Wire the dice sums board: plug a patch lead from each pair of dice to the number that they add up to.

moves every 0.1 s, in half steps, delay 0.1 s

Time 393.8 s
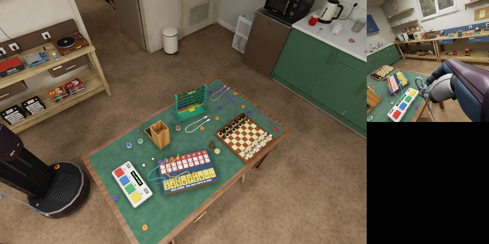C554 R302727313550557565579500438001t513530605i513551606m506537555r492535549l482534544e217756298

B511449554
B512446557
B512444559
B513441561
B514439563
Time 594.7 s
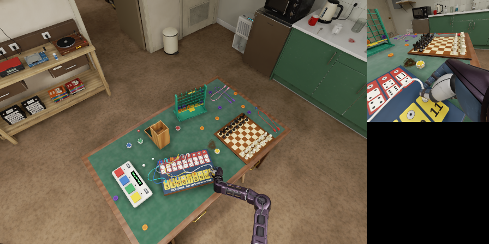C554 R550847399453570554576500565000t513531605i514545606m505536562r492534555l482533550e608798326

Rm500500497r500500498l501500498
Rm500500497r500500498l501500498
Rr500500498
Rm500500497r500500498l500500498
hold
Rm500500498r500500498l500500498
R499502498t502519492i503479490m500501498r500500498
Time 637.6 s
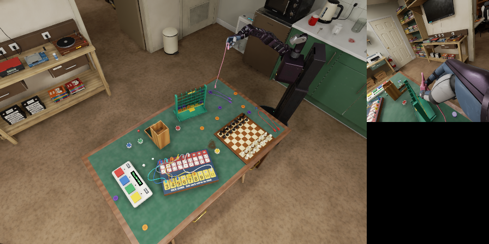C554 R583733598463550422410500543002t512529604i513550605m506537555r492536548l482535544e672748648

R528468549500510500500
R530488556500512500500
R532498558502512499500
R537500560501510498500t501508498i501493498
R540500566501510498500t501509497i501491497m500500499
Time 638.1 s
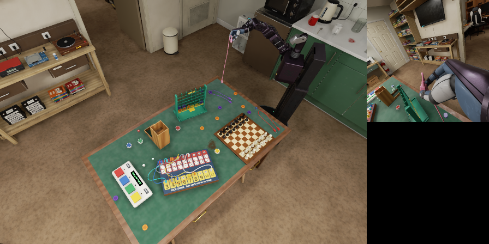C554 R589727610456551426414500551002t512529604i513550605m506537555r492536548l482535544e677742660

R545500577501510498500t502511497i502490497r499500499l500500499e538484589
R552500587501510498500t502512496i502489496m500500498e548484593
R557498597501510498500t502513496i502487496e555490595
R560498602503510497500t502514495i502487495e556498595
R561498604504510499500e559504588
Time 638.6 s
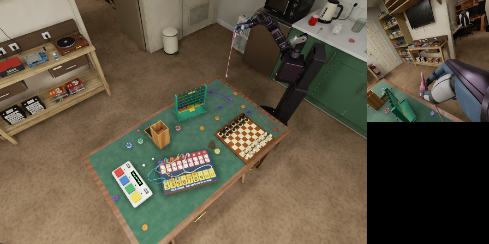C554 R602727633450552431419501559001t512530604i513549605m506537553r491536548l481535543e689738687

R560500602504510499500i502487495r500501499e559508581
R559500602501510498500e562512577
R559498604501510498500e562514570
R559498602501510498500e563518564
R560498602503510497500
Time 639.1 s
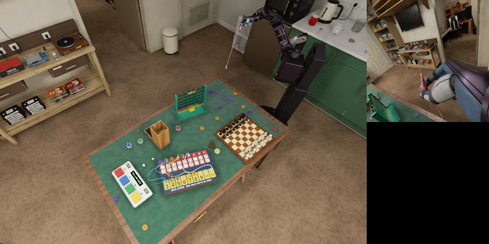C554 R615727657445554436424500565001t512530604i513549605m506537553r491536547l481535543e701741702

R560498602503510497500
R561498604503510497500
R559500602501510498500
R559500602501510498500e562526539
R559498602502510499500e568518531
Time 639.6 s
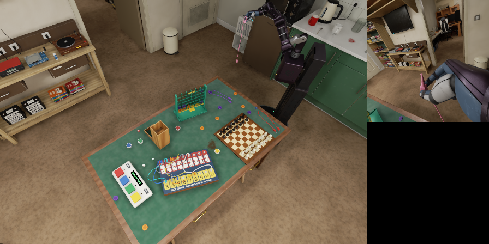C554 R629727682441555441430501571001t512530604i513549605m506537553r491536547l481535543e715747715

R559498604504510499500t502512496i502489496e567518527
R560498602501510498500t502508498i501493498e562518523
R559500602501510498500t502506498i501495498r500499501e557518520
R556498599502510499500m500500501l501500501e548520516
R552498592502508499500t501507498i501494498e537524515
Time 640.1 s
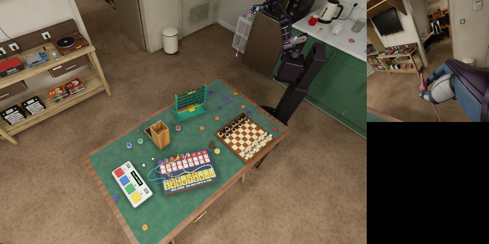C554 R643727708437557447436500577001t512529604i513550605m506537553r491536547l481535543e730752722

R544500577501506498500i501493498m500500502r500500501e525518510
R536498565i501494498
R532498556502502499500
R530500550
R528500549
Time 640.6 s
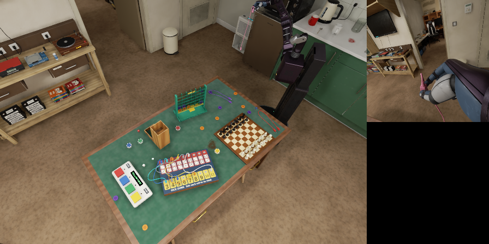C554 R652727725435557450439500579001t512529604i514550605m506537555r491536549l482535544e736756724

R525500545
R520498536e510500499
R515498525e512496499
R510498514e510496497
hold
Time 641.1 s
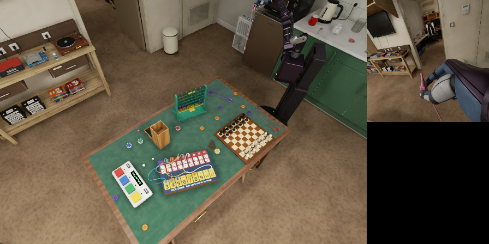C554 R657727735435557450439500579001t512529604i514550605m506537555r491536549l482535544e739757725

hold
hold
hold
hold
R499498496
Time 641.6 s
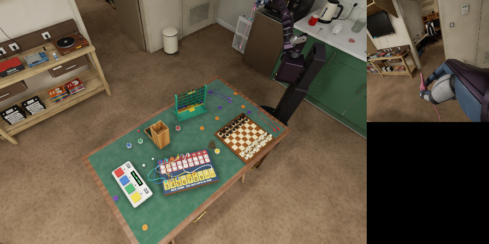C554 R658727735435557450439500579001t512529604i514550605m506537555r491536549l482535544e739757724

R498498494
hold
hold
hold
hold
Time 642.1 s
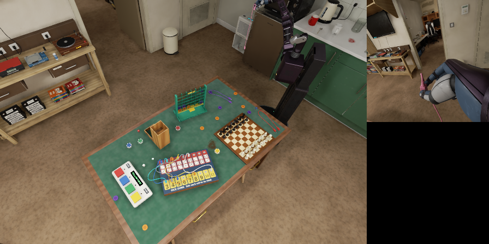C554 R657727735435557450439500579001t512529604i514550605m506537555r491536549l482535544e739757724

hold
hold
hold
B498501500
B494505500
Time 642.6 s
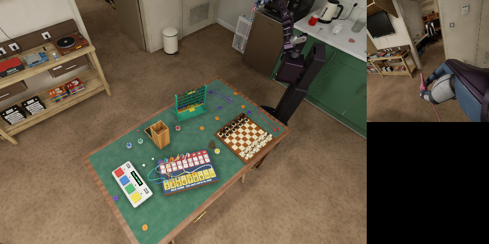C554 R657727735435557450439500579001t512529604i514550605m506537555r491536549l482535544e739757724

B488510500
B482514501
B475519501
B470523501
B464527500
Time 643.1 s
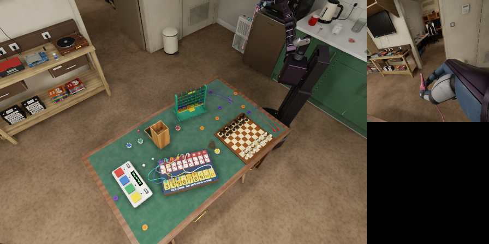C554 R664727724435557450439500579001t512529604i514550605m506537555r491536549l482535544e746756713

B460530501
B456534501
B452538501
B449540501
B446542502
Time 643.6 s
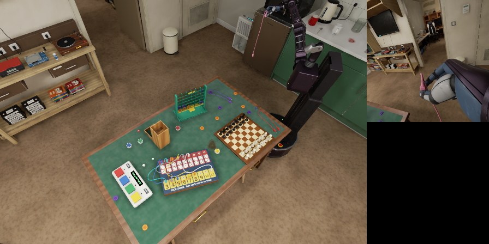C554 R677727702435557450438500579001t512529604i514550605m506537555r491536549l482535544e758756695

B442544502
B441545501
B439546501
B440546502
B439547502
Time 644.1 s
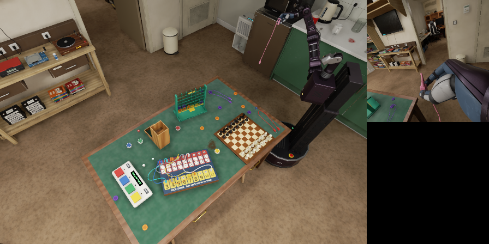C554 R698727670436557449438500578001t512529604i514550605m506537555r491536549l482535544e777756664

B440547501
B441546501
B442544502
B445542502
B449540501
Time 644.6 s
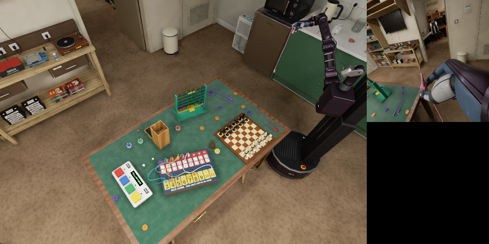C554 R718727637436557449437500578001t512529604i514550605m506537555r491536549l482535544e798757631

B453537501
B456534501
B460530501
B466526501
B471523501
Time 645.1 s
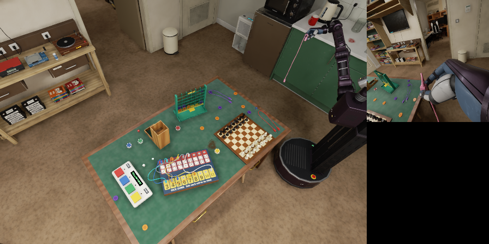C554 R733727613436557449437500578001t512529604i514550605m506537555r491536549l482535544e814757606

B477518501
B482513500
B488509500
hold
B500503500
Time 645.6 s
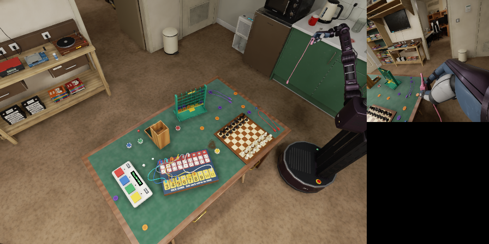C554 R740727603436557449437500578001t512529604i514550605m506537555r491536549l482535544e822757594

B503505500
B504509499
B506514499
B509519498
B511523498
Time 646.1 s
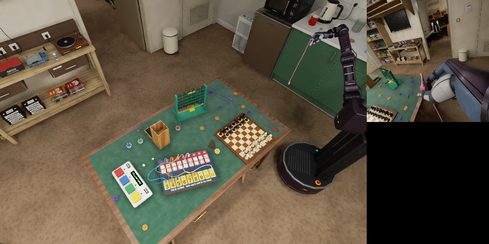C554 R737727600436557449437500578001t512529604i514550605m506537555r491536549l482535544e819756591

B513527498
B515531498
B517535497
B519540496
B521544496
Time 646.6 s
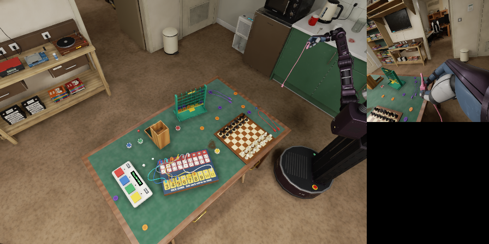C554 R726727588436557449438500578001t512529604i514550605m506537555r491536549l482535544e809756580

B522547496
B523549496
B525553496
B527556496
B528558495
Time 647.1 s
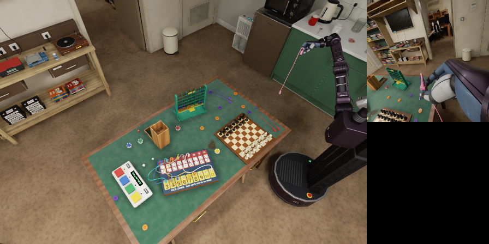C554 R708727570435557450439500579001t512529604i514550605m506537555r491536549l482535544e792757561

B530561495
B531564495
B531566495
B532567494
B533568494
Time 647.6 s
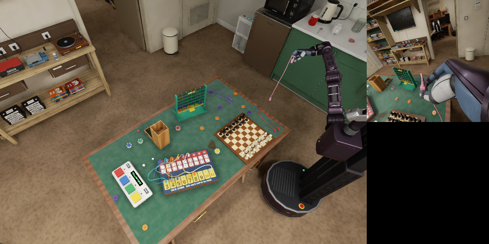C554 R684727546434557451441500580001t512529604i514550605m506537555r491536549l482535544e768756536

B534569494
B534571494
B535572494
B534572494
B535572494
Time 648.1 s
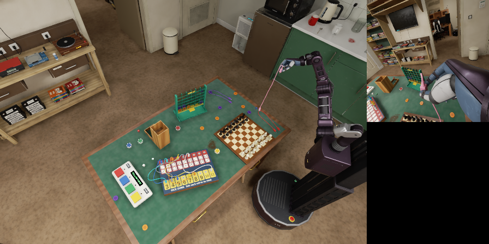C554 R655727518433558453443500582001t512529604i514550605m506537555r491536549l482535544e736756504

B534572494
B535572494
B534571494
B534570494
B532568495
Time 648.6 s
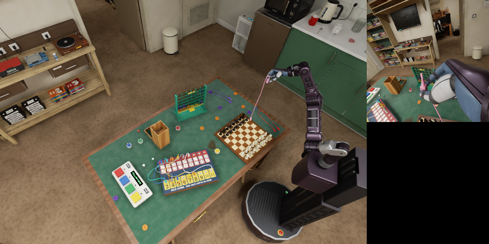C554 R627727493432558455444500583001t512529604i514550605m506537555r491536549l482535544e708757477

B532567495
B532566494
B530562494
B529561495
B528559496
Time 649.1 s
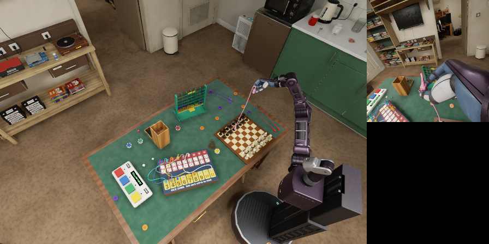C554 R602727471431558456446500584001t512529604i514550605m506537555r491536549l482535544e683757453

B527556495
B525552495
B524549496
B522545497
B520542497
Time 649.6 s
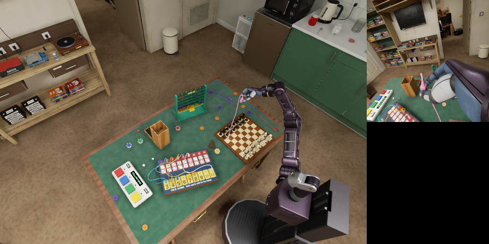C554 R583727454431558457447500585001t512529604i514550605m506537555r491536549l482535544e665757437

B518538497
B516534497
B514530497
B512526497
B511522498
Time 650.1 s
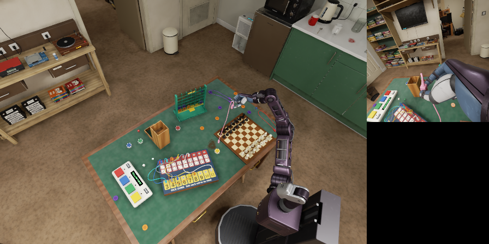C554 R569727443430558458448500585001t512529604i514550605m506537555r491536549l482535544e650757424

B509518499
B506513499
B504508499
B502504499
B497508494
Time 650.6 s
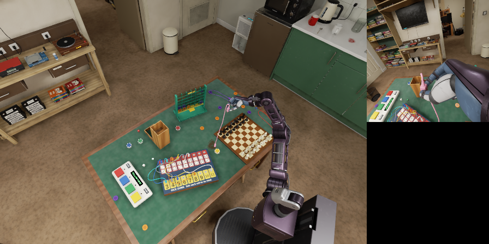C554 R563727438430558458448500586001t512529604i514550605m506537555r491536549l482535544e643757418

B491520482
B485534468
B482544458
B481546457
B484540463
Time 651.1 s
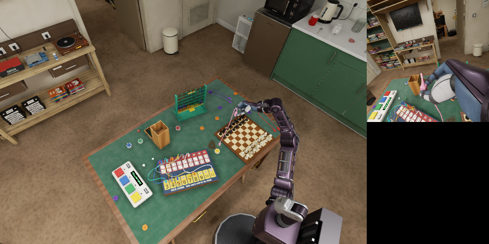C554 R575727427426558465457499590001t512529604i514550605m506537555r491536549l482535544e651756404

B489525476
hold
hold
hold
hold
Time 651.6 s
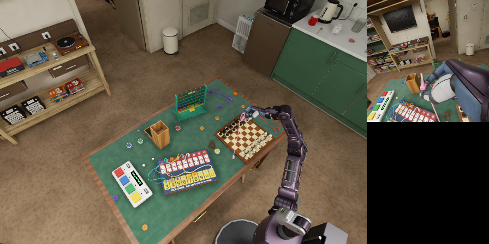C554 R582727422424557469462500592001t512530604i514550605m506537555r491536549l482535544e657757390

hold
hold
hold
hold
hold
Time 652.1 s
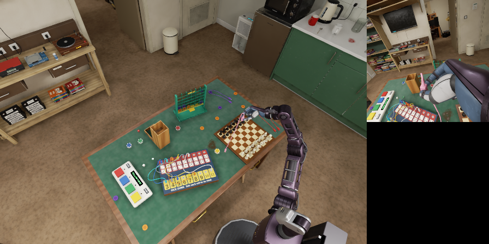C554 R581727422424557469462500592001t512529604i514550605m506537555r491536549l482535544e657757390

hold
hold
hold
hold
hold
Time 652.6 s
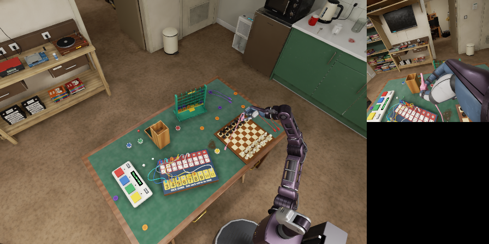C554 R581727422424557469462500592001t512529604i514550605m506537555r491536549l482535544e657757390

hold
hold
hold
hold
hold
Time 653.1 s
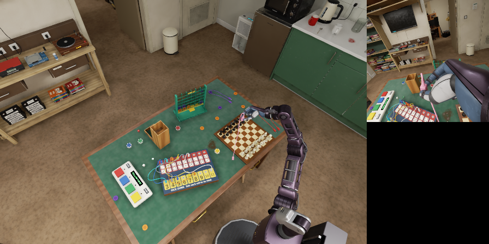C554 R581727422424557469462500592001t512529604i514550605m506537555r491536549l482535544e657757390

hold
hold
hold
hold
hold
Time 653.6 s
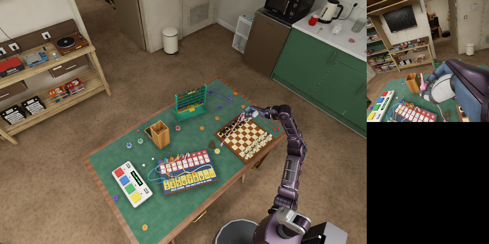C554 R581727422424557469462500592001t512529604i514550605m506537555r491536549l482535544e657757390

hold
hold
hold
hold
hold
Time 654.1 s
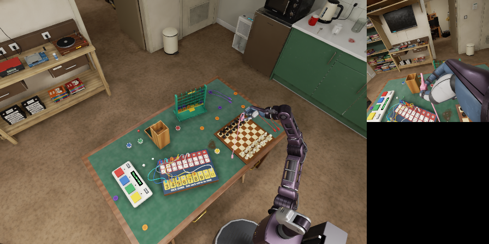C554 R581727422424557469462500592001t512529604i514550605m506537555r491536549l482535544e657757390

hold
hold
hold
hold
hold
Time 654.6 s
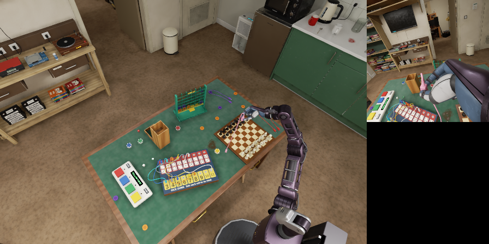C554 R581727422424557469462500592001t512529604i514550605m506537555r491536549l482535544e657757390

hold
hold
hold
hold
hold
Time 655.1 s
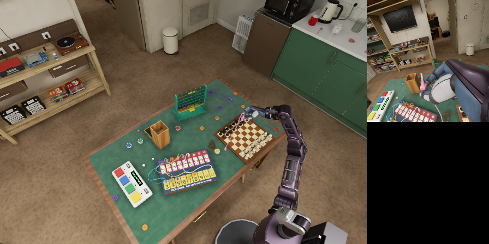C554 R581727422424557469462500592001t512529604i514550605m506537555r491536549l482535544e657757390

R497500495
R488502487500494500500
R479504475500488500500
R467506463500484500500
R459508457500480500500
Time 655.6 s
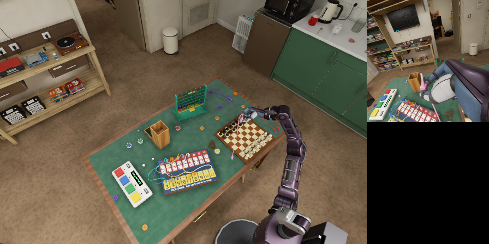C554 R579728419426557465458500591001t512529604i514550605m506537555r491536549l482535544e657757390

R457508454500478500500
R454508452500478500500
R451508447500478500500
R447514442500480500500
R447536440500484500500e497510505
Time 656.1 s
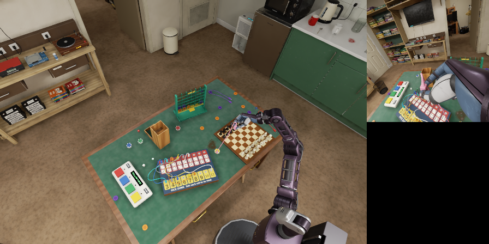C554 R568730407433557453442500582001t512529604i514550605m506537555r491536549l482535544e653757391

R452560445500490500500
R457568449i500493498
R458562451t502509498i501492498m500500499
R455544450t501510497i501490497r500500499
R454528450t501506498i501494498
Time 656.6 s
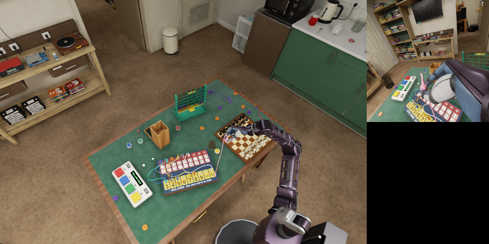C554 R557743395436557449438500578001t512530604i513550605m506537555r491536549l482535544e653761393

R459518455t501506498
R465514464r500500501
R477514475m500500501
R484514486
R492510492
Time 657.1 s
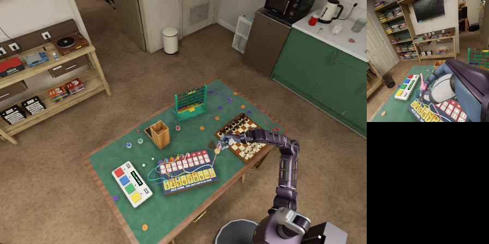C554 R549747387436557449438500578001t512529604i513550605m506537555r491536549l482535544e649760394

R495504495
hold
hold
R499498496
hold
